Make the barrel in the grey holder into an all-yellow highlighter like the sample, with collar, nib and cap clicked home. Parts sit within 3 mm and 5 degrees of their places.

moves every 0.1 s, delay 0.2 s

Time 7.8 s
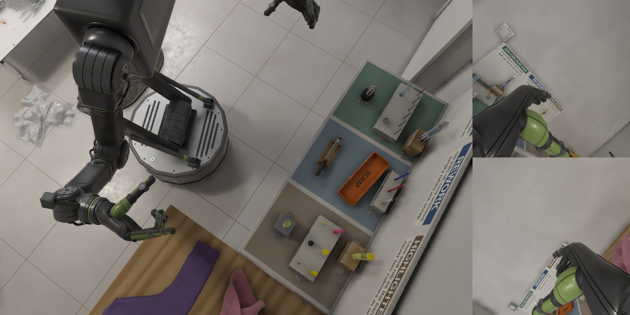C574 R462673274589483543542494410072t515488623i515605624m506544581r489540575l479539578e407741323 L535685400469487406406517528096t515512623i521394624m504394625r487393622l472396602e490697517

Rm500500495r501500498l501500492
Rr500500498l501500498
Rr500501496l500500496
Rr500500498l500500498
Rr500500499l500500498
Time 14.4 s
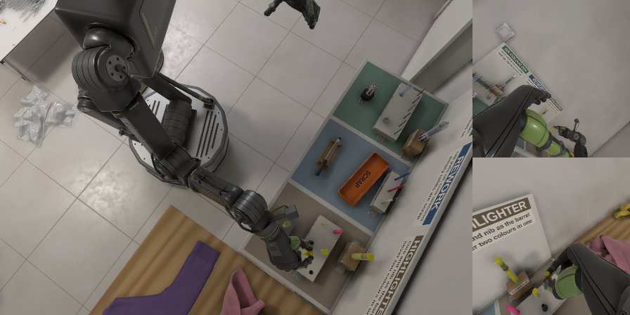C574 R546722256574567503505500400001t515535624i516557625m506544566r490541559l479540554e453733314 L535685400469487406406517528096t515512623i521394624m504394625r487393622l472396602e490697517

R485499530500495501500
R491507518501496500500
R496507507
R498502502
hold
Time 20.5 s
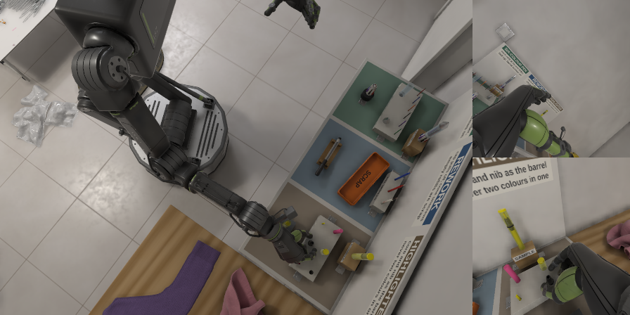C574 R556754259572568518525499403014t515526624i515566626m506544574r491540566l479539560e451734314 L535685400469487406406517528096t515512623i521394624m504394625r487393622l472396602e490697517

Rt500504500i501493500
R499500500t500504500i501494500
Rt500504500i501493500
Rt500505500i500498499
Rt500503499i500494498
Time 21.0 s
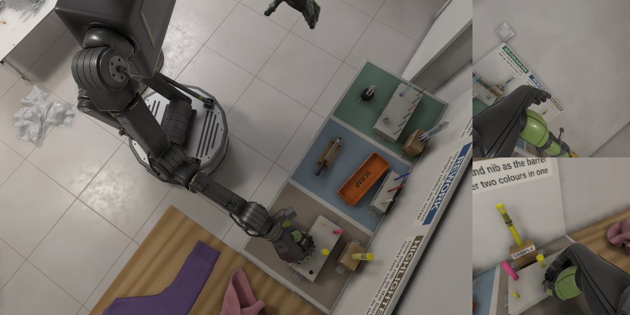C574 R556756259572568518524499403004t515532624i516557626m506544574r491540566l479539560e451734315 L535685400469487406406517528096t515512623i521394624m504394625r487393622l472396602e490697517

R499498501t500507497i501490496m500500498r499500498l500500498
R499493501t501511496i502486495m500500497r499500497l501500497
R499487501i502487495m500500497
R496477504500503500500t502511497m500500497r500500497l501501497
R491469508500507500500m500500497r500500497
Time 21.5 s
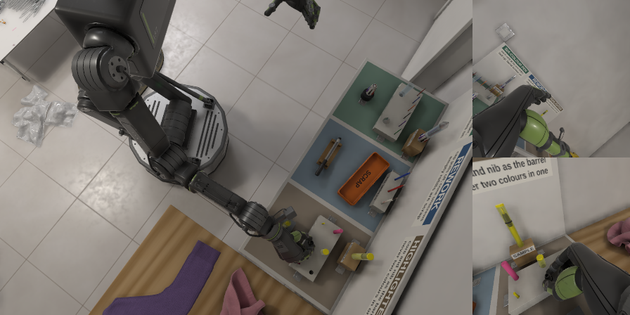C574 R556754259572568518525499403002t514533624i516555626m506544572r490540564l479539557e451734314 L535685400469487406406517528096t515512623i521394624m504394625r487393622l472396602e490697517

R484465513501510500500i502488496m500500497l500500498
R478464517500511500500m500500497r500501497l500500498
R474466520500512500500e496510518
R472470522500512500500t502512497m500500497r500501497l500501498e495509517
R474479520500510500500e491507511
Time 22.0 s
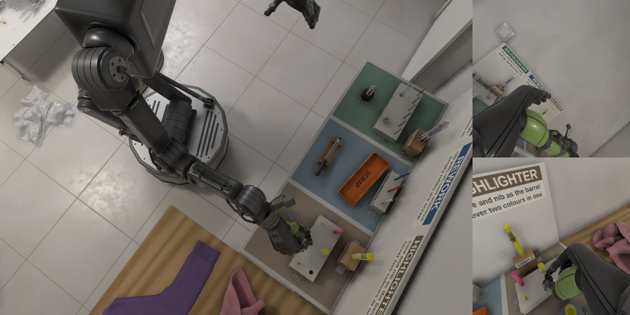C574 R548737265573568506509499400002t515533624i516555626m507544567r490541559l479540554e451738323 L535685400469487406406517528096t515512623i521394624m504394625r487393622l472396602e490697517

R477488517500508500500m500500497r500501498l500501498e487506505
R485499511500505500500e488505504
R492507506500503500500e492504506
R497506503500502500500m500501499r500501499
hold
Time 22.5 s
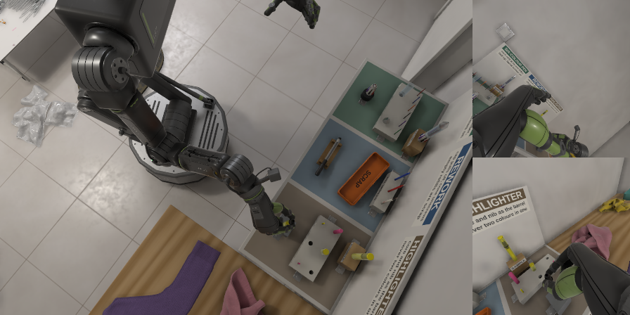C574 R537731273574567494493499400002t515533624i516555626m507544564r490542557l478541551e445741327 L535685400469487406406517528096t515512623i521394624m504394625r487393622l472396602e490697517

R499499500
hold
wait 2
R499500500
hold
hold
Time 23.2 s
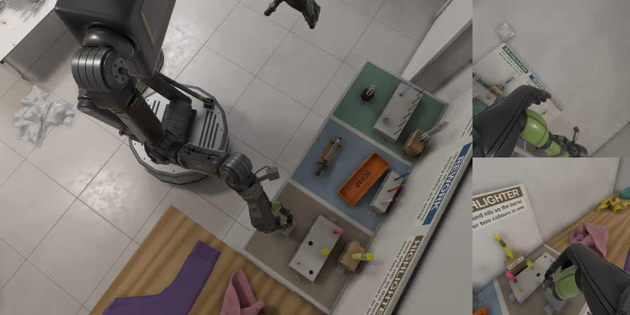C574 R537732273573568494492499400002t515533624i516555626m507545563r490543556l478541551e445742328 L535685400469487406406517528096t515512623i521394624m504394625r487393622l472396602e490697517

hold
R499499498503500500500
R498499497506500500500
R498501497505500500500
R498505498503500500500
R499506499
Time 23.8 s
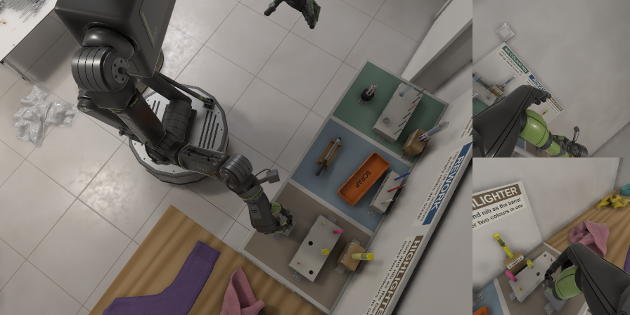C574 R537733272573568498492505400002t515533624i516555626m507545563r490543556l478541551e446741327 L535685400469487406406517528096t515512623i521394624m504394625r487393622l472396602e490697517

R499506499
R499505500
R499505500
hold
hold
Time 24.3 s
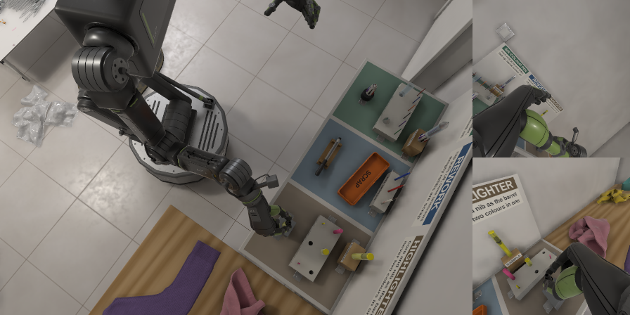C574 R536736272573568499492506401002t515533624i516555626m507545563r490543556l478541551e445742328 L535685400469487406406517528096t515512623i521394624m504394625r487393622l472396602e490697517

hold
Rt501506498i501494498
Rt501500500i500499500
Rt500498500i500502500
Rt500496500i500504500
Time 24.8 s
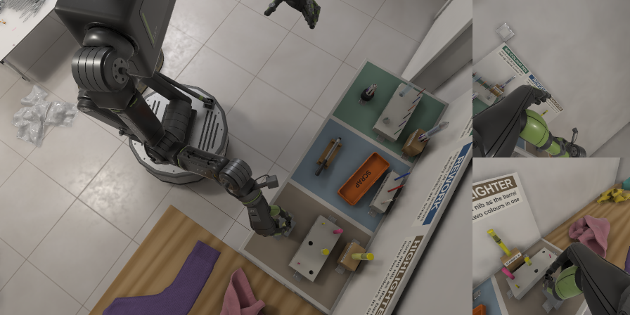C574 R536737272573568498492506401004t515532624i516556626m507545563r490543556l478541551e445742328 L535685400469487406406517528096t515512623i521394624m504394625r487393622l472396602e490697517

Rt500493500i499511499m500500502r500499502l500499501
Rm500500504r500497503l500499504
Rt500499500i499506500m500499507r500498506l500499503
Rt500503500m500499503r500499504l501499505
R499496500t500503500i500499500m500498505r500500503l501499504
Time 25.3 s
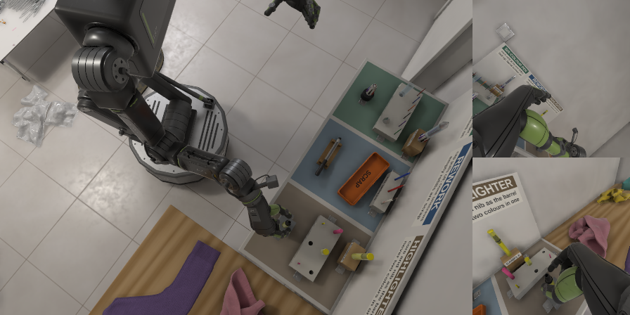C574 R536737272573568498492506401015t515526624i515567626m507544568r490540561l478540554e445742328 L535685400469487406406517528096t515512623i521394624m504394625r487393622l472396602e490697517

R499492500m500500505r500500502l501499504
R499488501r500500502l500500502
R499485502m499500502r500500502
R499487507m499500501r500500502l500500501e502498494
R500492514r500500502e496499493
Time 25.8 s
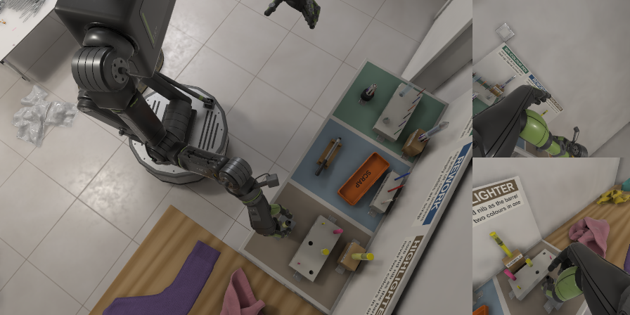C574 R536731272573568498492506401011t515528625i515566626m506543573r490540564l478539559e447741327 L535685400469487406406517528096t515512623i521394624m504394625r487393622l472396602e490697517

R500499514e494500495
R499503508e495501499
R499508502e496502501
R500511500e495502503
R499515500501500500500
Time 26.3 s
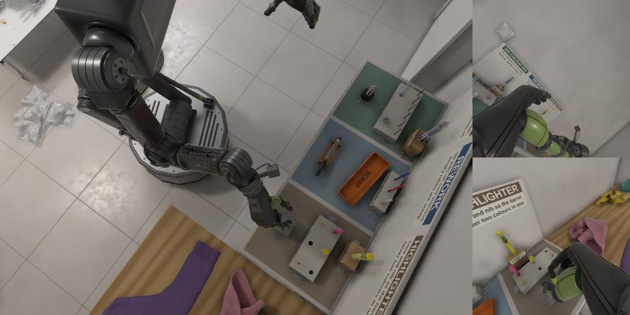C574 R537732277574568498492506400011t515528625i516565625m506543574r490540566l478539560e444741326 L535685400469487406406517528096t515512623i521394624m504394625r487393622l472396602e490697517

R499520500
R499522500i498504501
R500521501
Ri497507502
Ri496508502
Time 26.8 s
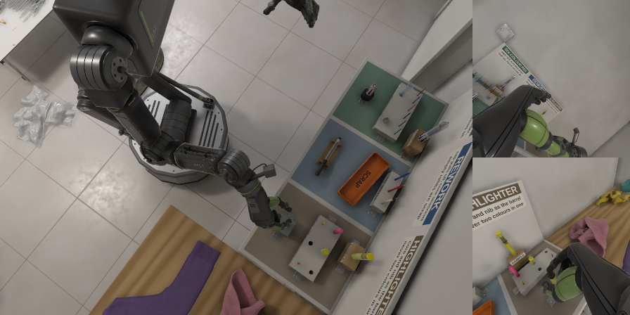C574 R536733277576565496492504400009t515528625i518561624m506543574r490540566l479539560e442742327 L535685401469487406406518528096t515512623i521394624m504394625r487393622l472396602e490697517

Ri496509502
R501514501t500498500i494512502
R501503501i493514502
R502494500i494513501
R502489500i494510500
R503485499501501501500
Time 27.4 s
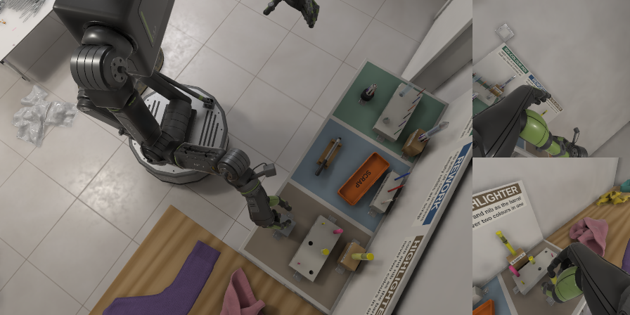C574 R537732277574567498492506400015t515526625i514569626m506544574r490540566l479539560e444741326 L535685400469487406406517528096t515512623i521394624m504394625r487393622l472396602e490697517

R507484500500503500500i498500500
R516487499499507500500i501494499e524491499
R530491498499510500500i501492499e533486499
R539497497499512501500i501494499e536481495
R542507497498513501500e535480497
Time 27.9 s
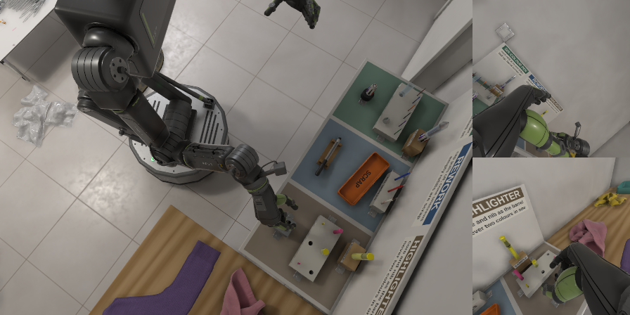C574 R542726276573568493485506401017t515526624i514572626m506543574r490540566l479539560e455737325 L535685400469487406406517528096t515512623i521394624m504394625r487393622l472396602e490697517

R538519497498514501500e528481497
R531531498498514500500e522483496
R521537498498514500500e517486498
R512540499498513500500e514489500
R505535500499511500500e512491501
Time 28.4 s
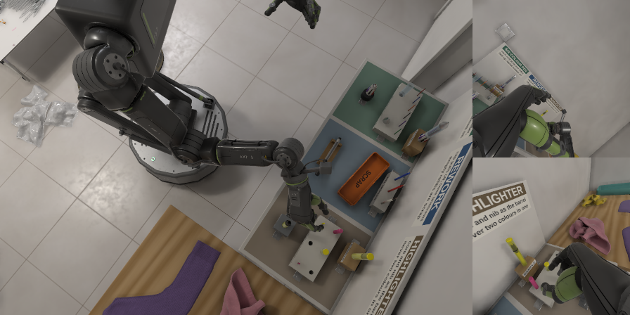C574 R564738274567569471459502409015t515526624i515569625m506543574r490540566l479539560e470727323 L535685400469487406406517528096t515512623i521394624m504394625r487393622l472396602e490697517

R501527500499508500500
R500515500500505500500
R499506500
R499500500500500500500
hold
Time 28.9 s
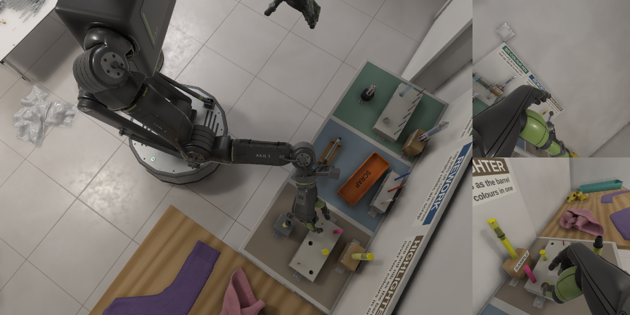C574 R566750274562568462447500415015t515526624i515569625m506543574r490540566l479539560e474725325 L535685400469487406406517528096t515512623i521394624m504394625r487393622l472396602e490697517

hold
R499501501t500505500i500496500
R500503502500499500500
R501505502t500505500i500495500
R501506502t500504500i501495500
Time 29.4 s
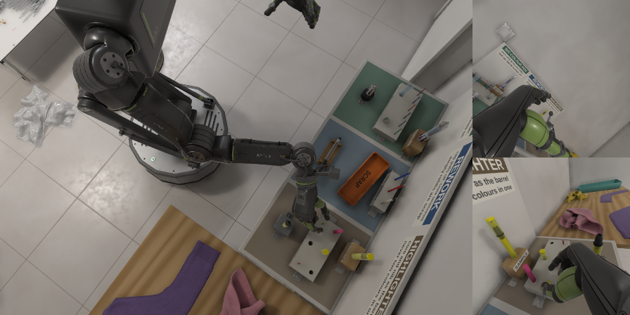C574 R566751275562568462448500414010t515529625i515566625m506543574r490540566l479539560e474725325 L535685400469487406406517528096t515512623i521394624m504394625r487393622l472396602e490697517

R500506501t500501500i500497500
R499506500t500505499i500496499r500500499l500500499
R499505500t499500500i499500500r499500500l501500500
R499503500t500504499i500496499
Rt500507498i501492498m500500497r500501498l500501498
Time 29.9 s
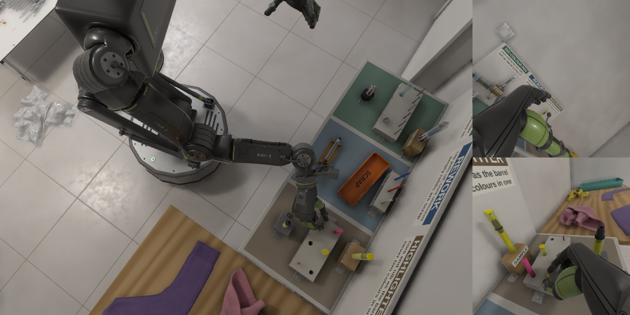C574 R567755275563568462449500414003t515534624i515561625m506543574r490540565l479539559e474725326 L535685400469487406406517528096t515512623i521394624m504394625r487393622l472396602e490697517

Rt500499500i500501500m500500501r500500501l500500501
Ri500503501m500500501r500500501l500500501
hold
hold
hold
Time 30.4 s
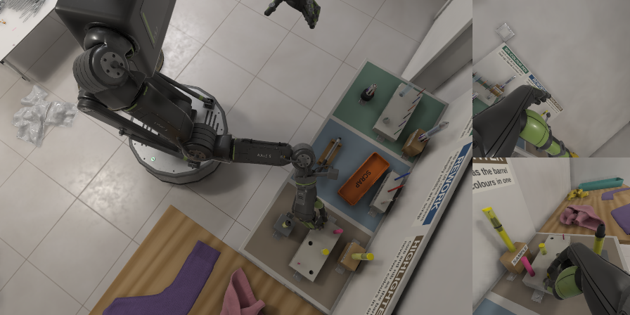C574 R567755275563568462449500414003t515534624i516560625m506544574r490540566l479539560e474725326 L535685400469487406406517528096t515512623i521394624m504394625r487393622l472396602e490697517

hold
hold
hold
Rt500504500i500496500
hold
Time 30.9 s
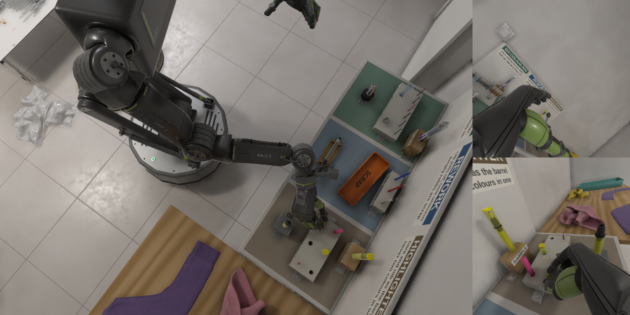C574 R567755275563568462449500414003t515533624i516560625m506544574r490540566l479539560e474725326 L535685400469487406406517528096t515512623i521394624m504394625r487393622l472396602e490697517

Rt500501500i500499500
Rt501505499i501495499m500500499r500500499l500500499
Rt501500500i500499500m501500500r501500500
Rt500504499i500496499m500500499r500500499
Rt500507498i501493498m500500497r500500497l501500497
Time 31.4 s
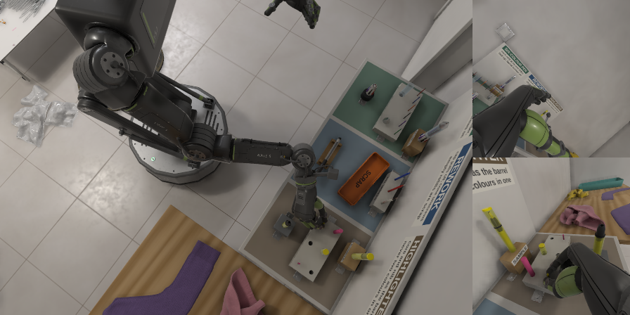C574 R567755275563568462449500414000t516538624i517556625m506544574r490540566l478539559e474725326 L535685400469487406406517528096t515512623i521394624m504394625r487393622l472396602e490697517

hold
Rm500500497r500500497
Rt501507498i501493498m500500497r500500497l501501498
Rm500500497l501501498
Rt501506498i501494498m500500497r500500497l500500498
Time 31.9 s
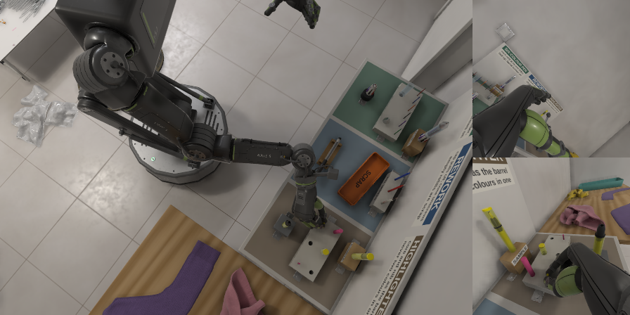C574 R567755275563568462449500414000t515539624i517554625m506544570r490540562l479540556e474725326 L535685400469487406406517528096t515512623i521394624m504394625r487393622l472396602e490697517

Rm500500497l500500498
R499497500t501505499i500495498m500500497r500501498l500500498
R499492500m500501498l500501498
R498484500500498500500i500496498
R497471499500495500500r500502499l500501500
R494460499500492500500
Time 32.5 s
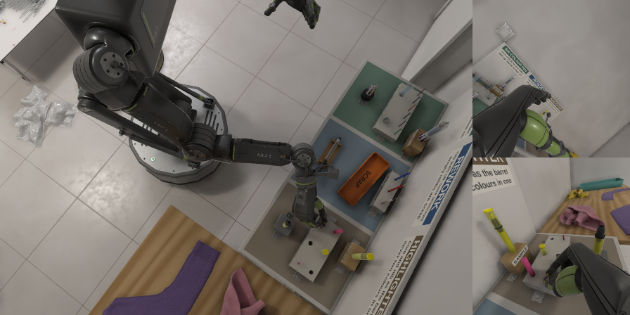C574 R566752275563568463449500414000t515539624i516554625m506545565r490541558l479541552e474725325 L535685400469487406406517528096t515512623i521394624m504394625r487393622l472396602e490697517

R488452498500490500500m500500501r500501500e486504482
R482450498500488500500e482504479
R475453498500487501500t501504499e479504479
R468457497499488500500e475504479
R460466497499488500500e468506478
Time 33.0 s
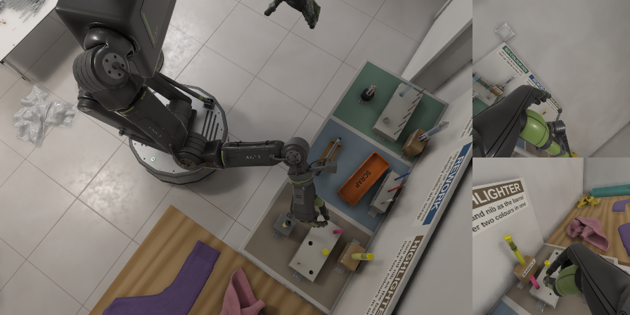C574 R561730275568568474465500406000t515539624i516555625m506545566r490542558l478541553e465728316 L535685400469487406406517528096t515512623i521394624m504394625r487393622l472396602e490697517

R457478497500489500500e463508480
R461495497500490500500e460509485
R470510498500491500500 L499499500
R482518498500493500500
R492518499500496500500
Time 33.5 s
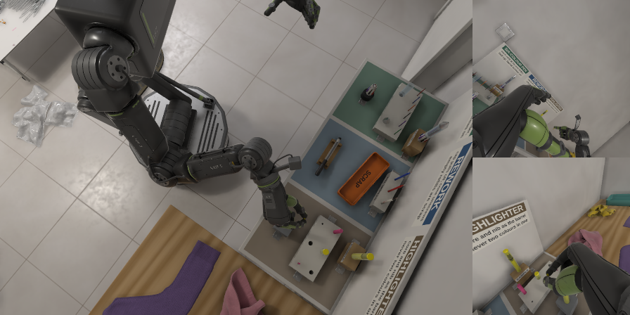C574 R539721274572569489486499401000t516539624i516555625m506545566r490542558l478541553e445732307 L535685400469487406406517528096t515512623i521394624m504394625r487393622l472396602e490697517

R497510500500498500500
hold
hold
R498499499501500500500
R498499498502500499500
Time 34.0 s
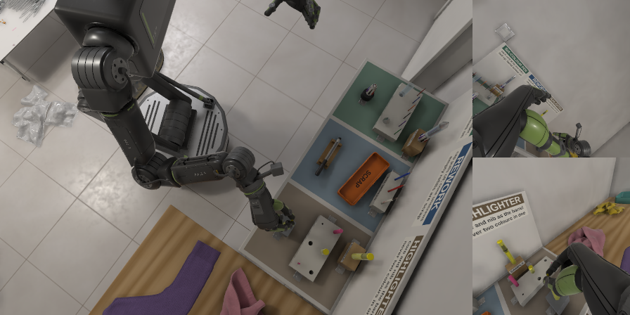C574 R537726273572569492490499401000t516539624i516555625m506545566r490542558l478541553e440734308 L535685400469487406406517528096t515512623i521394624m504394625r487393622l472396602e490697517

R498503498503500499500
R498506500
R498506500
R499505500
hold
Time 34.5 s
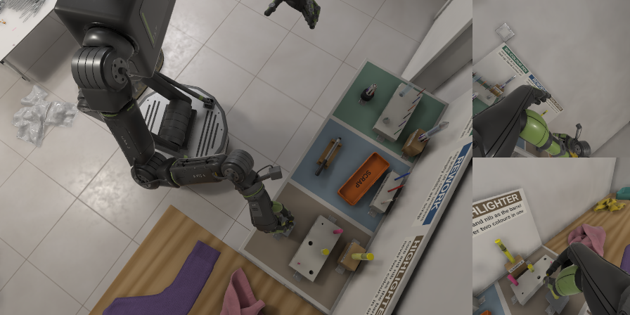C574 R537728273573568494490502401000t516539624i516555625m506545566r490542558l478541553e438734308 L535685400469487406406517528096t515512623i521394624m504394625r487393622l472396602e490697517

Rt501505498i501496499m500499500l500499501
hold
hold
R499504500
R499509500
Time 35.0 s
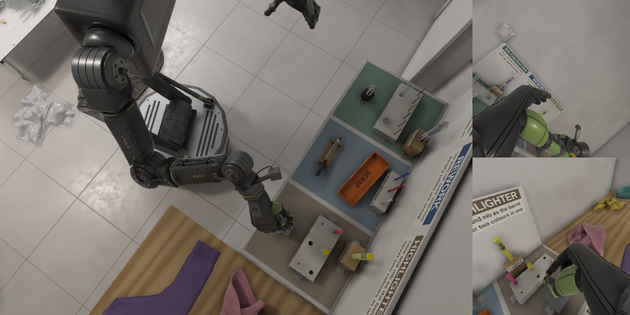C574 R537729273573568494490502401000t516539624i517555625m506544566r490542558l478540553e438735308 L535685400469487406406517528096t515512623i521394624m504394625r487393622l472396602e490697517

hold
R499501500
hold
hold
Rt500502499i500498499
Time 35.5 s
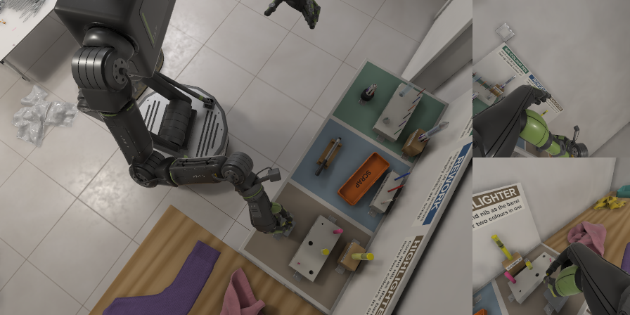C574 R537732273573568494490502401000t516539624i517555625m506544566r490542558l478540553e437735309 L535685400469487406406517528096t515512623i521394624m504394625r487393622l472396602e490697517

Rt501500500i500499500
Rt500498500i500502500
Rt500496500i500504500
Rt500495500i500505500
Ri499504500m500500501r500499501l500500501
Rt500497500i499503500m500501503r500500503l501499502
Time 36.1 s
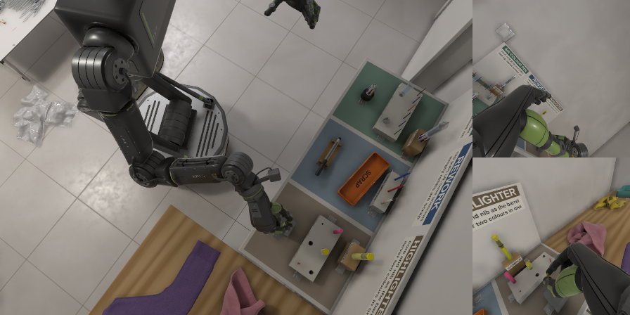C574 R537732273573568494490502401000t516536624i517558625m506544566r490542558l478540553e437735309 L535685400469487406406517528096t515512623i521394624m504394625r487393622l472396602e490697517

Ri499502500m500501504r499500504l501498503
R500496500499499501500t499498500m500501504l501498503
R500491500497498502500m500500502r500500502l500500502
R504487498495496504500m500500502r500500502l500500502e506491488
R510485495493495506500m500500502r500500502e511487484
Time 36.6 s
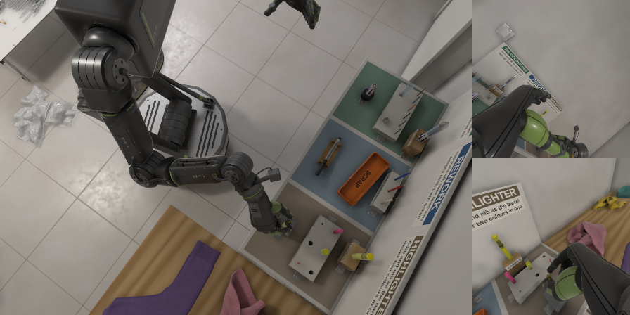C574 R537731273572569494491501400006t515532624i516562625m506545570r490542562l479538557e438735308 L535685400469487406406517528096t515512623i521394624m504394625r487393622l472396602e490697517

R513489493493495507500l500500502
R512495493495495505500m500500502r500499501
R508499495497497503500r500499501
Rm500499501
Rm500499501r500499501
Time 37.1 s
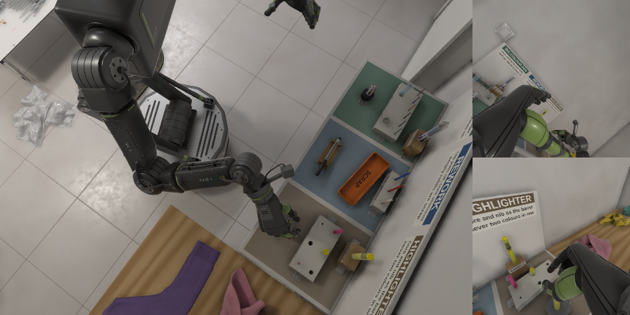C574 R543727269565575492500489401007t515531624i516562625m507545573r490541565l478539559e443729303 L535685400469487406406517528096t515512623i521394624m504394625r487393622l472396602e490697517

hold
hold
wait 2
R500499501
hold
hold
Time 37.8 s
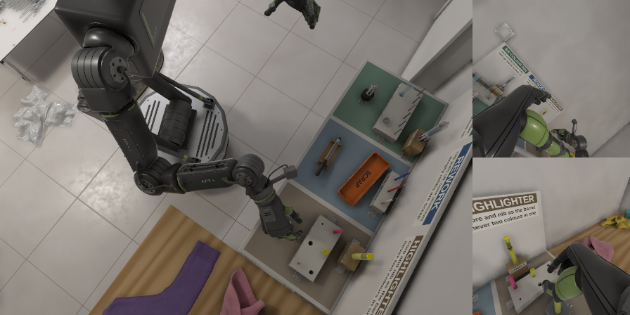C574 R543727269565575492500489401006t515531624i516562625m507544574r490540566l478539560e443729303 L535685400469487406406517528096t515512623i521394624m504394625r487393622l472396602e490697517

R499498501
hold
Ri500501500
Rt514504501i499511501m499499504r500500501
Rt538522492i498542497m498509530r500500517l501499504
Rt548540477i505564485m496551551r497527548l497508529
Rt535553462i508561475m497596530r493578546l487543544
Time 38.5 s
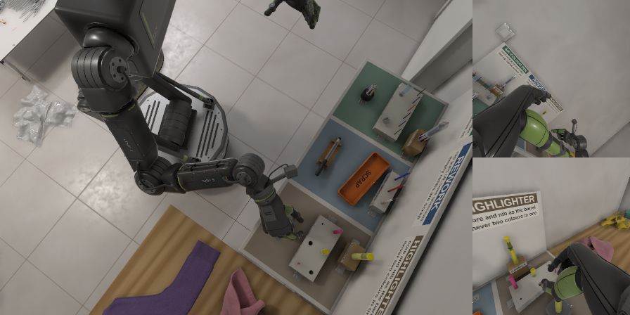C574 R543727270565575492500489401010t543543622i514590626m505546595r490539577l479538563e443729303 L535685400469487406406517528096t515512623i521394624m504394625r487393622l472396602e490697517

Rt504554456i511538476m500594498r493597514l479577523
Rt491534471i508517486r496575483l485573495
Rt489515489i504508492l495542482
Rt492504499m501508492r500510491l501511492
R499500500499499500500t496502500m500505494r500504496l500504496
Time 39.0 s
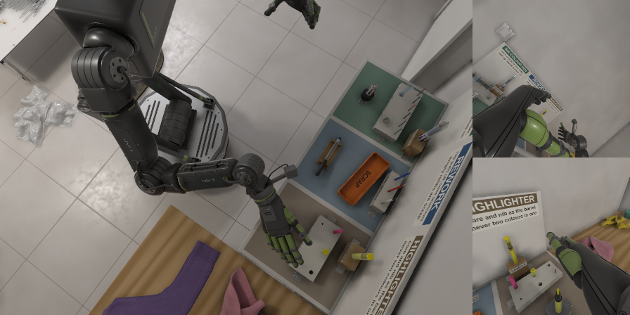C574 R543727270565575492500489401028t560602575i526642599m504648608r483641601l460619589e443729303 L535685400469487406406517528096t515512623i521394624m504394625r487393622l472396602e490697517

R500501500498498502500
R501503500496497504500
R503506499493495506500l500501499
R504509498491493508500t501500500
R504511498490492509500
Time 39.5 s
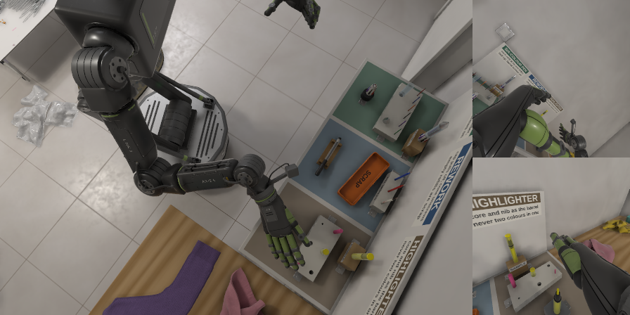C574 R544729269562578490506483402030t556604575i526644597m504653602r482645597l460623585e443728302 L535685400469487406406517528096t515512623i521394624m504394625r487393622l472396602e490697517

R504512498489491510500t499500500
R505512498489491510500t497501500
R505511498489491510500
R504512499489491510500t499501500
R504512498489491510500
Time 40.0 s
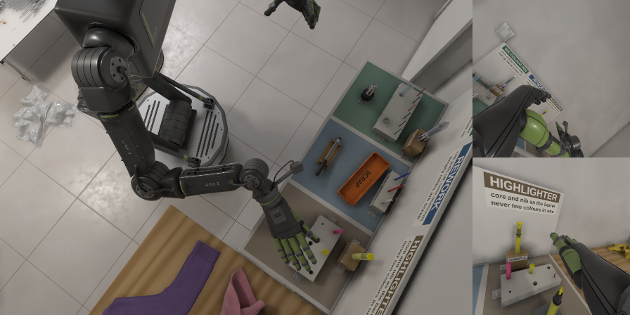C574 R547737268548586482529465411029t554604575i526644597m504653602r482645597l460623585e442726298 L535685400469487406406517528096t515512623i521394624m504394625r487393622l472396602e490697517

R504513499489491510500
R504513499489491510500
R504512499489491509500t500500499e501494494
R503512499490492509500t499500500e501494494
R502511500491493508500t499500500
